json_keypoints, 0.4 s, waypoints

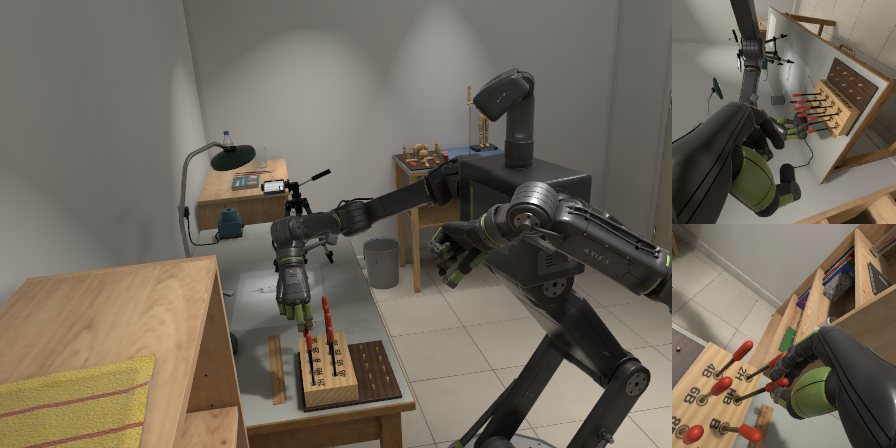R 559 -48 195, -1 -1 -100, 22 98 -1, 3, tips 14 37 124, 24 54 125, 6 56 125, -10 43 56, -22 42 51. L 373 263 401, 65 -18 -74, 28 96 2, 10, tips 18 -29 106, 18 -64 108, 7 -44 74, -10 -40 66, -21 -39 60. Base. Camera 788 1033 837, -27 -90 -34, -94 32 -8
{"right": {"points": [559.7, -47.0, 314.6, 556.0, -59.6, 194.8, 561.1, -37.3, 194.4], "thumb": [14.4, 37.1, 123.9], "index": [23.6, 54.0, 124.8], "middle": [5.7, 56.1, 125.0], "ring": [-10.1, 43.2, 56.1], "little": [-21.7, 41.5, 51.1]}, "left": {"points": [295.2, 284.0, 489.9, 377.4, 276.7, 401.5, 369.1, 248.4, 401.1], "thumb": [17.7, -29.5, 106.4], "index": [17.9, -64.2, 107.5], "middle": [6.5, -43.8, 74.1], "ring": [-9.7, -40.1, 66.1], "little": [-21.0, -38.7, 59.6]}, "base": [0.0, 0.0, 0.000]}

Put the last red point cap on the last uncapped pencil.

{"right": {"points": [559.4, -47.2, 310.4, 556.1, -58.4, 190.6, 560.5, -38.9, 190.3], "thumb": [15.9, 50.1, 119.0], "index": [21.4, 47.1, 122.2], "middle": [5.5, 48.2, 121.2], "ring": [-10.3, 43.5, 55.9], "little": [-21.3, 41.4, 51.3]}, "left": {"points": [295.2, 284.0, 489.7, 377.5, 276.8, 401.3, 369.1, 248.2, 400.9], "thumb": [17.7, -29.2, 106.3], "index": [17.9, -64.1, 107.5], "middle": [6.5, -43.3, 73.7], "ring": [-9.8, -40.1, 66.1], "little": [-20.7, -38.7, 59.6]}}
